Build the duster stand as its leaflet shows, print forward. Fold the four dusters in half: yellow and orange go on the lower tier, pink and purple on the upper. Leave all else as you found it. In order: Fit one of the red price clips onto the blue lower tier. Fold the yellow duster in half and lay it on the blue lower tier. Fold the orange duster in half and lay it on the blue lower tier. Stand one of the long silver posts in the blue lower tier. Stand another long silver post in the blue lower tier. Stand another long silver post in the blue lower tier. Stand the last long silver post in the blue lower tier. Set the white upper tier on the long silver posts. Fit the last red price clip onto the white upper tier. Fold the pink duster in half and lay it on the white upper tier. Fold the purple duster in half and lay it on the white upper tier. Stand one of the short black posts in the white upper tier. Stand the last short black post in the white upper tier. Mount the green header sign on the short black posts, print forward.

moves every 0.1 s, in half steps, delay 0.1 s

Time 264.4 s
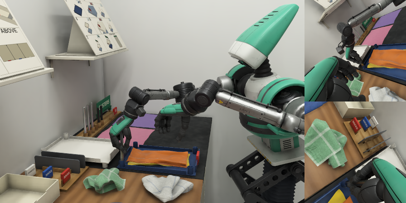C514 R472617529519598510405520478000t516545622i524549625m505544620r490543556l478542551e536576597 L516582483484597520561526425041t515481624i521425625m504425625r487425622l472423610e610564423

R500530500
R500532500
R499534502
R499536502
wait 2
R499538502
R500540500
R499542502
hold
R499542502
hold
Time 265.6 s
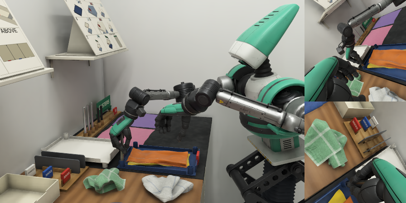C514 R472618529518598509404520478000t516544622i524549625m505544620r490543556l478542551e536577597 L516582483484597520561526425041t515481624i521425625m504425625r487425622l472423610e610564423

hold
R499544502
R499546502
R499548502
R499548502
hold
R500548500
hold
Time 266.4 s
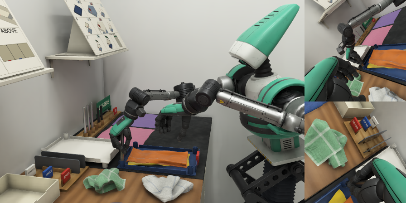C514 R472618529518598509404520478000t516544622i524549625m505544620r490543556l478542551e536577597 L516582483484597520561526425041t515481624i521425625m504425625r487425622l472423610e610564423

hold
R500542500
R500538500t502515494
R500528500e499504504
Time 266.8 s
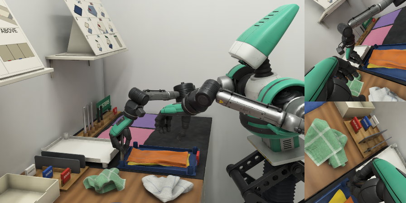C514 R471618529519598509405521478000t516544622i524549625m505544620r490543556l478542551e536577597 L516582483484597520561526425041t515481624i521425625m504425625r487425622l472423610e610564423

R500520500
R500512500
R500504500
R500500500
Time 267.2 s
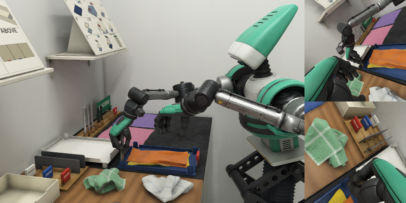C514 R472618529520597510405522478000t516545622i524550625m505545620r490543556l478542551e536576597 L515582483484597520561525425041t515481624i521425625m504425625r487425622l472423610e610564423

R500496500m500499500
Ri496489495
hold
Rm501497499
hold
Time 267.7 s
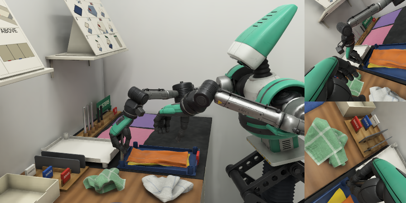C514 R472617529521597510405523478000t516545622i525550625m505546621r490543556l478542551e536576597 L515582483484597520561525425041t515481624i521425625m504425625r487425622l472423610e610564423

hold
R499496498m500496498
R499492498
R499490498
R501490498
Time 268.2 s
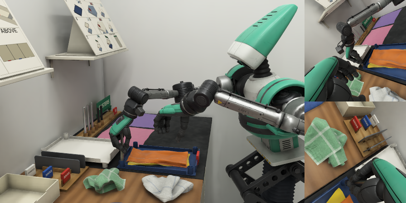C514 R472617529521597511405522479000t517545622i525550626m506546622r490543556l478542551e536575597 L515582483484597520561525425041t515481624i521425625m504425625r487425622l472423610e610564423

hold
Rm500497498
hold
hold
R499502498m500497499 L500500500
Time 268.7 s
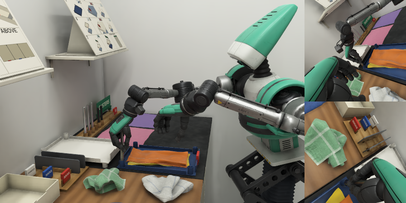C514 R472616529520597511405522479000t517546622i525550626m506546622r490543556l478542551e536575597 L515582483484597520561525425041t515481624i521425625m504425625r487425622l472423610e610564423

R499506498
R499512498
R499516498
R499516498
R501514498
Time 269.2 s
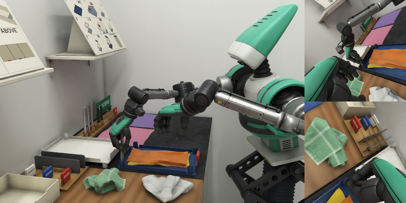C514 R472617529520597511405522479000t517545622i525550625m506546622r490543556l478542551e536576597 L515582483484597520561525425041t515481624i521425625m504425625r487425622l472423610e610564423

hold
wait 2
Rt500511496i496492497m500501500r500500501
Rt499496500i499503500m501512503r500500503l501498502
Rt499480502i500518501m501523504r500498508l500499504
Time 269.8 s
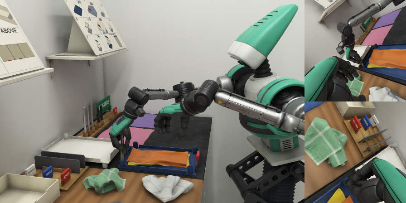C514 R472617529520597510405522478000t517545622i525550625m505546622r490543556l478542551e536576597 L515582483484597520561525425041t515481624i521425625m504425625r487425622l472423610e610564423

Rt499474502i500523500m501528504r500499506l500498505
Ri500524500m501530504r500499503
Ri499523500m501526503r500500502l500500502
Ri497514499m501513501r500500502l501500502
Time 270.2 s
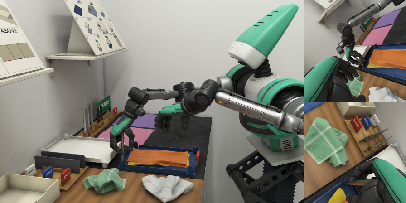C514 R472618529521597510405522478031t515522624i525568625m506569624r490541563l478539556e536576597 L515582483484597520561525425041t515481624i521425625m504425625r487425622l472423610e610564423

Ri499502500m500500501r500500502
Ri500497501m500494500r500500502l501500502
Ri501495501r500499501l500500502
Rr500499501
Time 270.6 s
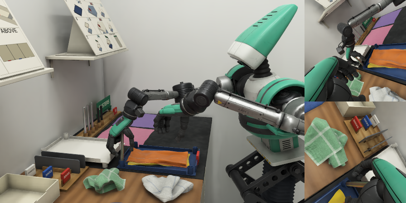C514 R471618529520597510405522478044t515519624i524578625m506578626r490541565l479539558e536576597 L515582483484597520561525425041t515481624i521425625m504425625r487425622l472423610e610564423

Ri500499500
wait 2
R502494501
R502480499t499500500
R501462498
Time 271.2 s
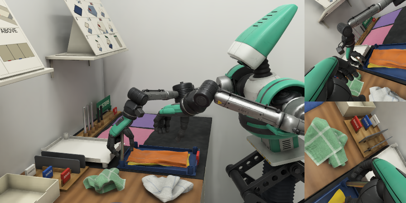C514 R471618529521597510405522478042t515519624i524575625m506576625r490540566l478539560e536576597 L515582483484597520561525425041t515481624i521425625m504425625r487425622l472423610e610564423

R498446499
R498434499
R498430499499500502500
R499434502495500511500e496472515
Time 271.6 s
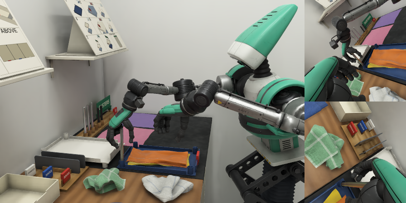C514 R471608528520597510405522478042t515519624i524575625m506576625r490540566l478539560e536571595 L515582483484597520561525425041t515481624i521425625m504425625r487425622l472423610e610564423

R499440502490500522500e495484542
R501446504486500529500
R503450505484500531500
R503454505483500533500
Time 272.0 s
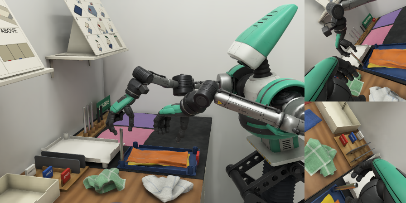C514 R470595528507600504403507477042t515519624i524575625m506576625r490540566l478539560e535567602 L515582483484597520561525425041t515481624i521425625m504425625r487425622l472423610e610564423

R503462505484500531500
R503472503484500529500
R501480502487500526500
R501488502490500520500
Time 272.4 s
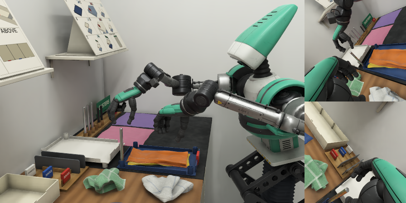C514 R470587529484598492404483478042t515519624i524575625m506576625r490540566l478539560e535570612 L515582483484597520561526425041t515481624i521425625m504425625r487425622l472423610e610564423

R499494502492500516500
R500498500493500512500
R501500502495500509500
hold
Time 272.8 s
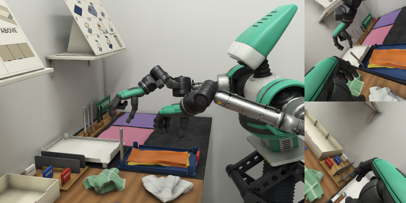C514 R469585529472595486407469480042t515519624i524575625m506576625r490540566l478539560e536573617 L515582483484597520561525425041t515481624i521425625m504425625r487425622l472423610e610564423

hold
R500500500500500500500
hold
Rt501500500
Rt516505501i501511500m500504501r500500501
Rt541527493i502532496m500521503r500500517l501499506
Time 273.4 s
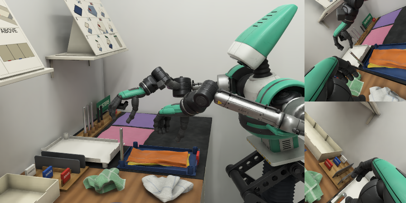C514 R470585529470594485408467480042t515519624i524575625m506576625r490540566l478539560e536573618 L515582483484597520561525425041t515481624i521425625m504425625r487425622l472423610e610564423

Rt551548477i502553483m499547498r496527548l496508530
Rt536563461i501550477m498561485r493579546l486542544
Rt501563455m498548480r493598515l479575523
Rt487540470m499525484r496576483l485573495
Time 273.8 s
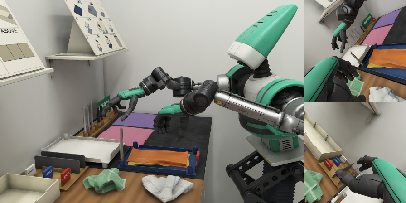C514 R469585529470594485408467480047t571563604i526627612m505622624r486568616l475548592e536573618 L515582483484597520561525425041t515481624i521425625m504425625r487425622l472423610e610564423

Rt487517489i500507493m500510491r500523488l494537487
Rt494501502i497494506m500499501r500503497l499512491
Rt497487510i491464523m499457518r501474514l500495503
Rt489473513i491430527m500411503r504432510l507461513
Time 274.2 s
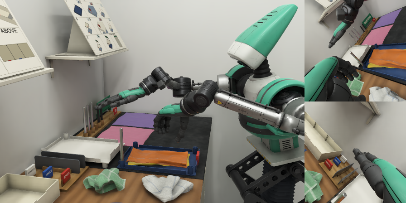C514 R469585529470594485408467480027t559602576i525640602m504648608r483636606l458617591e536573618 L515582483484597520561525425041t515481624i521425625m504425625r487425622l472423610e610564423

Rt479460508i495426515m502407464r507409475l516427495
Rt469455498i500445501m502444451r506433450l517433466
Rt476468492i501475497m502483467l505462461
Rt486484496i500493498m501498488l504492475
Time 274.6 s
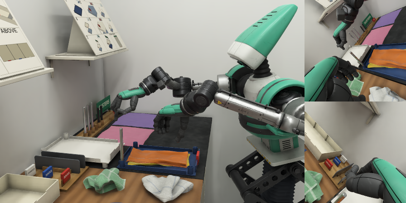C514 R470585529470594485408467480000t537563587i517560627m506546587r489543588l472547587e536573618 L515582483484597520561525425041t515481624i521425625m504425625r487425622l472423610e610564423

Rt495497496i500498499r500499494l503500491
Rt498498499i500496499m500500497r500500496l502501495
R501502502
R503508503t498498499
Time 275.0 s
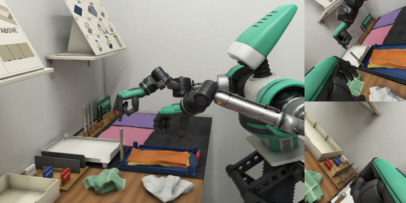C514 R469585529470594485408467480000t523546581i517550625m506544575r490540567l477539561e536573618 L515582483484597520561525425041t515481624i521425625m504425625r487425622l472423610e610564423

R505514503i500499500
R505518503
R503520503
R502522501e502506507
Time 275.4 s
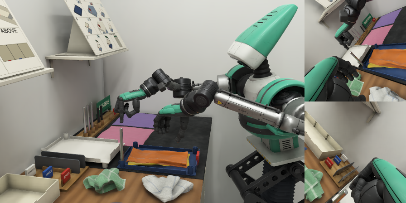C514 R470587530470594485408467480000t521544581i517547624m506543574r490540566l478539560e536575619 L515582483484597520561525425041t515481624i521425625m504425625r487425622l472423610e610564423

R500518500e502502507
R500510500
R502506501
hold
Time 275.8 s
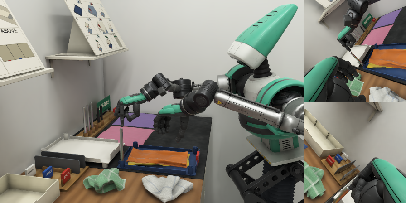C514 R470591530470594485408467480000t521544580i517547624m506543574r490540566l478539560e537576620 L515582483484597520561525425041t515481624i521425625m504425625r487425622l472423610e610564423

hold
hold
R500502500
R500506500
R500510500
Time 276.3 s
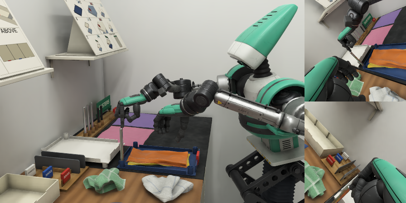C514 R470592530470594485408467480000t521544580i517547624m506543574r490540566l478539560e537576620 L515582483484597520561525425041t515481624i521425625m504425625r487425622l472423610e610564423

R500510500
hold
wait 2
R499512502i500501500
R499514502
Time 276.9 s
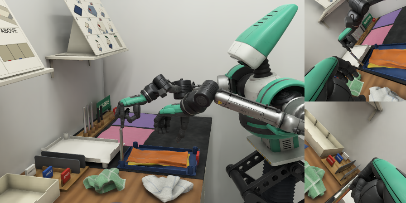C514 R471592530469594485408467480000t521544580i517547624m506543574r490540566l478539560e537577620 L515582483484597520561525425041t515481624i521425625m504425625r487425622l472423610e610564423

R498516499i500502501
R498518499i500501501
Ri500502501
Ri500501500
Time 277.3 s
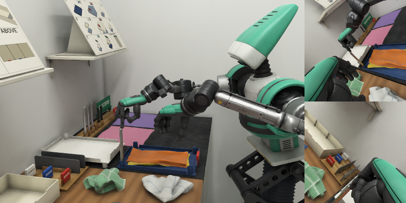C514 R471592530469594484408466480000t521544580i517549625m506543574r490540566l478539560e537577620 L515582483484597520561526425041t515481624i521425625m504425625r487425622l472423610e610564423

Ri500499500
hold
Ri499500500
R498522501i500498499
R498524501i500497499
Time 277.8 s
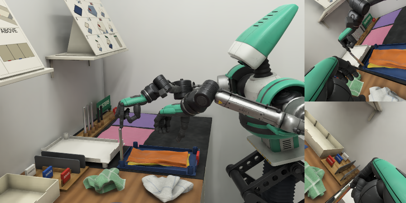C514 R471592530469594484408466480000t521544580i517551626m506543574r490540566l478539560e537577620 L515582483484597520561525425041t515481624i521425625m504425625r487425622l472423610e610564423

R498526501
R498528499
hold
R496528501i500496499
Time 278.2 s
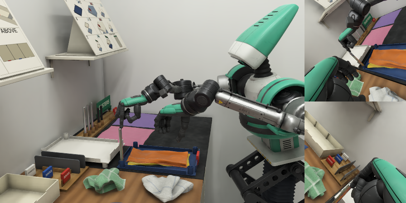C514 R471592530468593484408465480000t521544580i516552626m506543574r490540566l478539560e537577621 L515582483484597520561526425041t515481624i521425625m504425625r487425622l472423610e610564423

Ri501495498
R496528501i501494498
Ri501494498
R498530501
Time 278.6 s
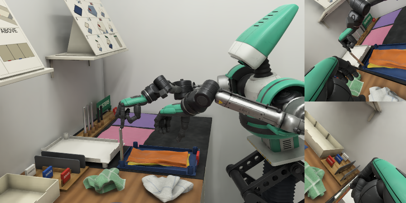C514 R471592530468593484408465480000t521544580i517548624m506543574r490540566l478539560e537577621 L515582483484597520561526425041t515481624i521425625m504425625r487425622l472423610e610564423

R496532501
R496536501
hold
R498538501
R496538501
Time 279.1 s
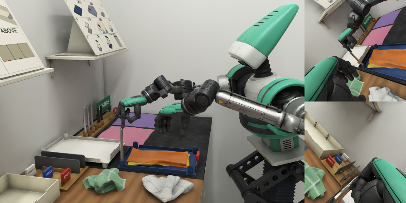C514 R471592530468593484408465480000t521544580i517547624m506543574r490540566l478539560e537578621 L516582483484597520561526425041t515481624i521425625m504425625r487425622l472423610e610564423

hold
R496538501503500495500
Ri500499500
R496540501
hold
R496544501
